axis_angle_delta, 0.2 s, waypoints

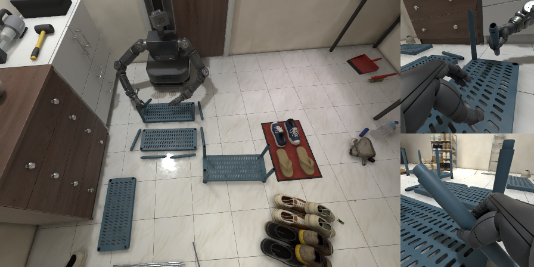R 500 -208 113, 7 68 -73, 96 15 23, 0, tips 15 30 103, 15 46 104, 4 40 103, -8 36 47, -18 35 42. L 474 50 120, -28 -54 -80, -73 66 -19, 54, tips 12 -6 104, 20 -73 106, 5 -73 105, -8 -34 55, -18 -33 50. Base. Camera 1633 356 1559, -49 -2 -87, 1 100 -3

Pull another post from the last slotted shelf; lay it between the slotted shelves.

right position: 1.3 -0.8 -1.4; rotation: -0.72 0.00 0.70 12.2; gripper: 0.0; thumb: 0.1 2.1 -0.9; index: 0.2 -1.4 -0.6; middle: 0.1 -0.3 -0.1; ring: 0.0 0.1 0.1; little: 0.0 0.0 0.0
left position: 0.9 5.7 0.6; rotation: -0.59 0.40 0.71 12.0; gripper: 5.4; thumb: 0.0 0.1 0.1; index: 0.0 0.0 0.0; middle: 0.0 0.0 0.0; ring: 0.0 0.0 0.0; little: 0.0 0.0 -0.1
base: 0.0 0.0 0.0
